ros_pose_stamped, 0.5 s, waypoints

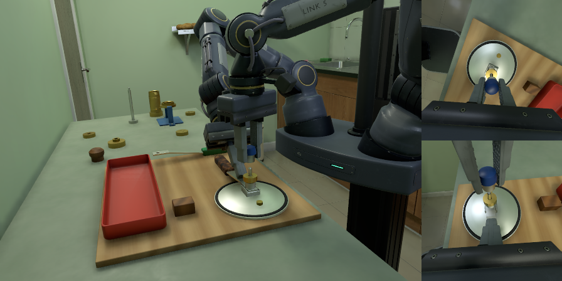R 512 56 52, 22 68 -70, 95 -30 1, 0. L 529 106 112, 0 0 -100, 100 6 0, 26. Base. Camera 908 566 332, -51 -80 -30, -83 55 -6
right_pose: {position: {x: 0.5122, y: 0.0562, z: 0.0516}, orientation: {x: -0.742, y: -0.545, z: -0.316, w: 0.227}}
right_gripper: {position: 0.0000}
left_pose: {position: {x: 0.5294, y: 0.1063, z: 0.1119}, orientation: {x: -0.687, y: -0.726, z: 0.000, w: 0.002}}
left_gripper: {position: 0.0256}
base: {forward: 0.0000, left: 0.0000, turn_left: 0.000}

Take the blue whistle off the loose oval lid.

right_pose: {position: {x: 0.4972, y: 0.0103, z: 0.0695}, orientation: {x: -0.773, y: -0.566, z: -0.231, w: 0.170}}
right_gripper: {position: 0.0400}
left_pose: {position: {x: 0.5704, y: 0.0691, z: 0.1134}, orientation: {x: -0.826, y: -0.563, z: 0.001, w: -0.001}}
left_gripper: {position: 0.0004}
base: {forward: -0.0001, left: 0.0000, turn_left: 0.000}
